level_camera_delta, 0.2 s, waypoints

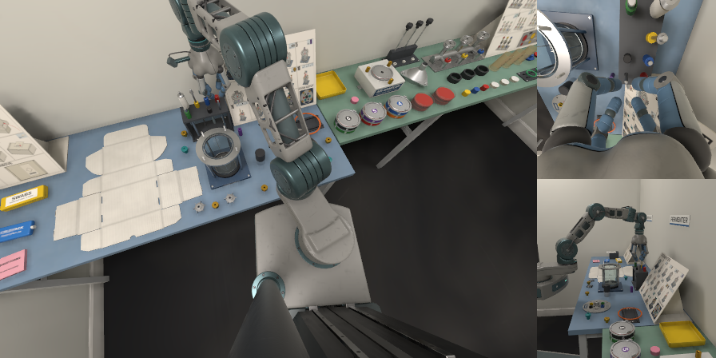R -197 535 588, 1 100 -1, 38 1 92, 30, tips 0 -24 157, 26 0 157, 0 25 157, -26 0 157. Base. Camera 756, 0 92 40, 100 0 0

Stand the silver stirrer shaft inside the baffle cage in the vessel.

R499501499501501500495t500503499i494500498m500494498r506500498 B500500500
